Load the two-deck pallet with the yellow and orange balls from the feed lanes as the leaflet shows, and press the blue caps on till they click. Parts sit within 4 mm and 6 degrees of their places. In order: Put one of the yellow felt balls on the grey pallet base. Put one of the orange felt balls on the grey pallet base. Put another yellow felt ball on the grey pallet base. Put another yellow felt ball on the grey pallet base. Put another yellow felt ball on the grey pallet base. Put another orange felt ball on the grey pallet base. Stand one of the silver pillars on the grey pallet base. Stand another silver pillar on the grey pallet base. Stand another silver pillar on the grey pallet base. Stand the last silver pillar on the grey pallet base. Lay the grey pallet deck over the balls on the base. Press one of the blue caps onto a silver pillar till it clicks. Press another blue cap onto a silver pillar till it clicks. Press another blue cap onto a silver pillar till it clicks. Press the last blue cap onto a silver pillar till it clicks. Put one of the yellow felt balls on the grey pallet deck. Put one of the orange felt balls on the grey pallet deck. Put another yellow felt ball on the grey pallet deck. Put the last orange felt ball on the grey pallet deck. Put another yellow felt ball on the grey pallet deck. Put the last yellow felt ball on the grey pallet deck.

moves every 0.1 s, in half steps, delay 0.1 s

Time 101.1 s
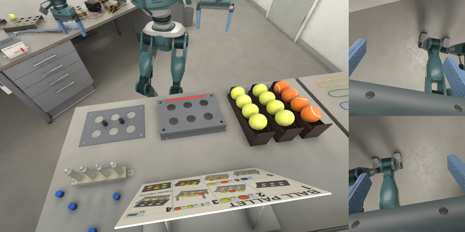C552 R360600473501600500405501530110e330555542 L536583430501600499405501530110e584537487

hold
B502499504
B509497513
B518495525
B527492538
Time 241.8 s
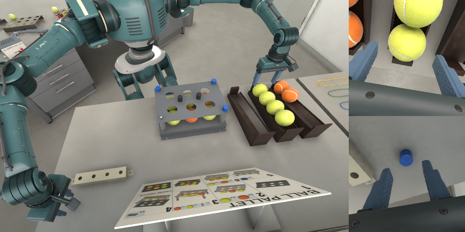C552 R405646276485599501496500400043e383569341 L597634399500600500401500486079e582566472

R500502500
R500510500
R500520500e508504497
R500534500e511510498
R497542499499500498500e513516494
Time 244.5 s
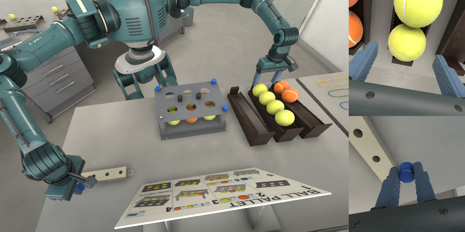C552 R418638288486599500496499400021e377564343 L597634399500600500401500486079e582566472

R577480573e511488495
R574480573e519492492
R573480571
R576480572
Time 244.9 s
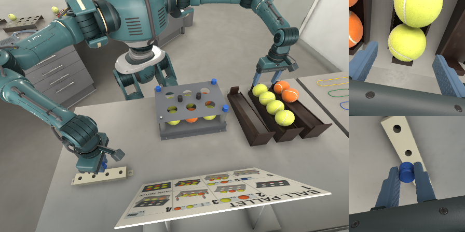C552 R435633304486599500496499400021e379561342 L597634399500600500401500486079e582567472

R575480570
R574482573
R574482573
R573480571e556488486
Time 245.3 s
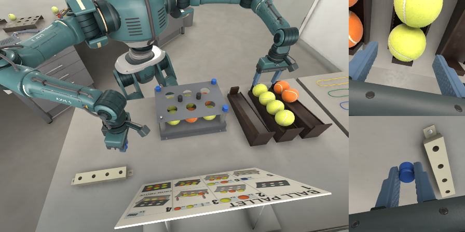C552 R451629320486599500496500400021e387560339 L597634399500600500401500486079e582567472

R573480571e564482487
R573480571
R573480571
R565482562
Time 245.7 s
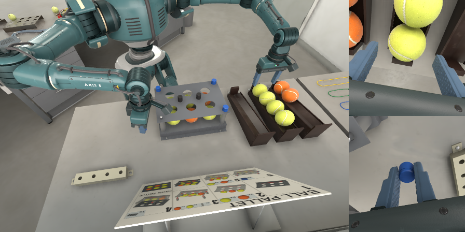C552 R467624336486599501496500400021e401557336 L597634399500600500401500486079e582567472

R554486550
R535492534
R521496520
R510498510
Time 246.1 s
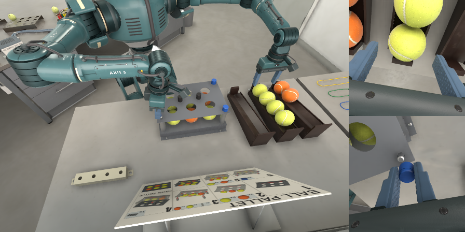C552 R479621348486599501496500400021e413556336 L597634399500600500401500486079e582567472

hold
R500500500
hold
hold
R501510497499500498500
